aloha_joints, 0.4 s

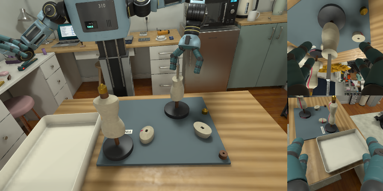R joints 25 48 8 108 -83 88 -134, 495 -256 1158, 40 75 -52, 91 -39 13, 112, tips 19 -66 131, 19 66 131, -19 66 131, -19 -66 131. L joints 51 103 -59 119 101 -52 -106, 433 394 1015, 40 -23 -89, 50 86 0, 86, tips 19 52 131, 19 -51 132, -19 -51 131, -19 51 131. Torso joints 737. Base. Camera 1058 239 1322, -82 -4 -56, 1 100 -9
[0.883, 1.798, -1.036, 2.069, 1.761, -0.911, -1.848, 0.77, 0.019, 0.052, 0.131, 0.019, -0.051, 0.132, -0.019, -0.051, 0.131, -0.019, 0.051, 0.131, 0.435, 0.837, 0.148, 1.887, -1.446, 1.534, -2.340, 1.00, 0.019, -0.066, 0.131, 0.019, 0.066, 0.131, -0.019, 0.066, 0.131, -0.019, -0.066, 0.131, 0.737, 0.000, 0.000, 0.000]

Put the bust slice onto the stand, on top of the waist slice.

[0.900, 1.551, -0.985, 1.589, 1.832, -1.139, -2.265, 0.81, 0.019, 0.054, 0.131, 0.019, -0.053, 0.131, -0.019, -0.053, 0.131, -0.019, 0.054, 0.131, 0.437, 0.837, 0.146, 1.884, -1.447, 1.534, -2.341, 1.00, 0.019, -0.066, 0.131, 0.019, 0.066, 0.131, -0.019, 0.066, 0.131, -0.019, -0.066, 0.131, 0.737, 0.000, 0.000, 0.000]
